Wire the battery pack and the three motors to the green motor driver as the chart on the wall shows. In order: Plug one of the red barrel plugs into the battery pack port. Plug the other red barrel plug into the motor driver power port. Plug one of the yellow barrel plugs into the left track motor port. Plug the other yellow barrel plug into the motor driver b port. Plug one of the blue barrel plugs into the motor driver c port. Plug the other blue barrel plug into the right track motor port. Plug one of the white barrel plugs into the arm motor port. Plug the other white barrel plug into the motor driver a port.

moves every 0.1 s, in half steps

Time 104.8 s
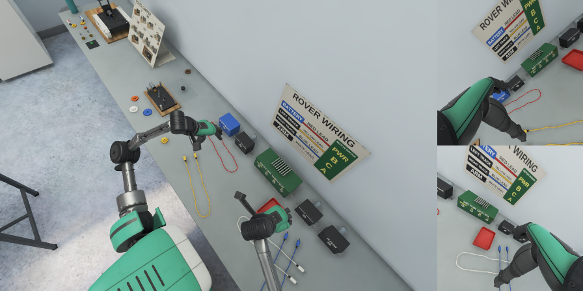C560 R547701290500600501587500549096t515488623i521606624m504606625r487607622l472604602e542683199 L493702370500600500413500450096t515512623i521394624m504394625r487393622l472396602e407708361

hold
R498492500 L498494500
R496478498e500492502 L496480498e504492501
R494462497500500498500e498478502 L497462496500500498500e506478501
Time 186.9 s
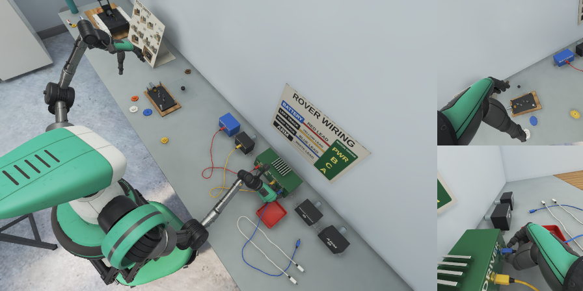C560 R580767337564570530542500409002t511537623i515565627m507545563r490543556l478541551e479750287 L409671451500600501433500426096t515512623i521394624m504394625r487393622l472396602e336683417

R482464480t503488501i500506499r500498504l500499504
R479454459500496500500t503489501i500503499m500500505r500499503l500499503
R480450435500492500500t502494501i500500499m500497506r500499506l501498503
R489454410500488500500i500498499m500499507r500499505l501498503
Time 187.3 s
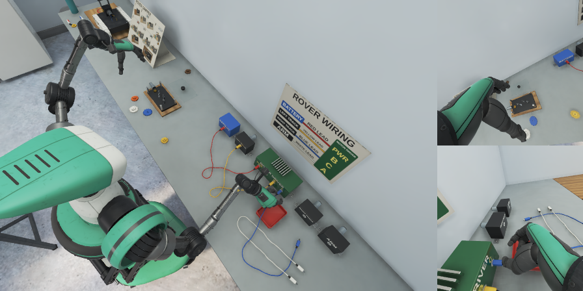C560 R576758327563570532545501411014t514526624i515568626m507543569r490541562l478539555e477752279 L409671451500600501433500426096t515512623i521394624m504394625r487393622l472396602e336683417

R497462397500486500500r500499505l501499503
R508472390500484500500i500499500m499501504r500500502e486502405
R516480389500484500500r500500502l500500502e486494405
R525488388500482500500m500500502
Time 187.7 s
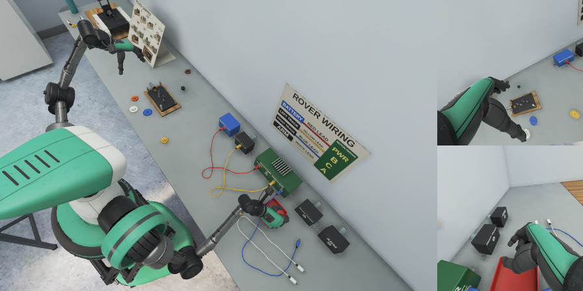C560 R578752305559570539555501416013t514527625i515568626m506543573r490540566l479538559e474753261 L409671451500600501433500426096t515512623i521394624m504394625r487393622l472396602e336683417

R531498389500482500500
R530514391498482500500l500501501
R528528393498482500500
R523542398500484500500
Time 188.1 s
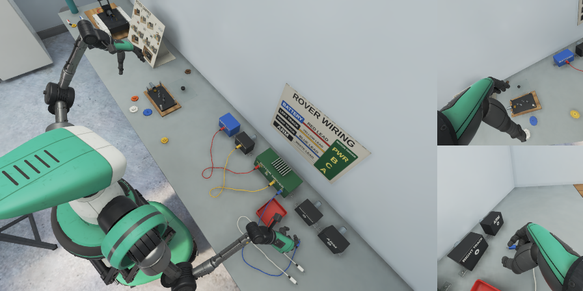C560 R584756284553571547565501424013t514527625i515567625m507543574r490540566l478539560e469751246 L409671451500600501433500426096t515512623i521394624m504394625r487393622l472396602e336683417

R520546408500486500500e475482444
R514546423500488500500
R510538441500492500500
R507528461500494500500
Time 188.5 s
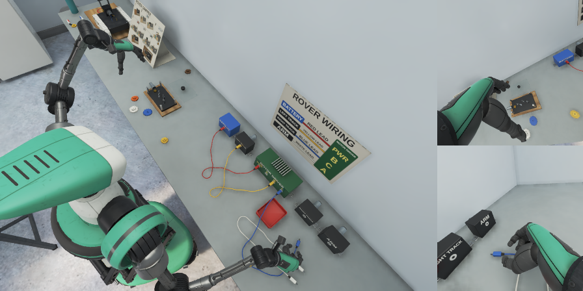C560 R587765270549570551571501430013t514527625i515567625m507543574r490540566l478539560e465748237 L409671451500600501433500426096t515512623i521394624m504394625r487393622l472396602e336683417

R505518476
R502508488
hold
hold
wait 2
